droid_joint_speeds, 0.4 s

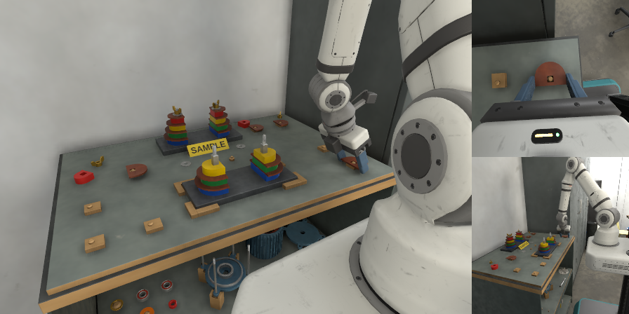R joints 25 32 136 -91 27 -25, 379 -261 28, -2 -50 -87, -100 4 0, 62. Torso joints 507. Base. Camera -33 296 372, 78 -42 -46, -48 -88 -1

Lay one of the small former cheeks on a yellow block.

[-0.01, -0.03, 0.00, 0.09, 0.01, -0.07, 0.53, 0.000, 0.000, 0.000, 0.000]
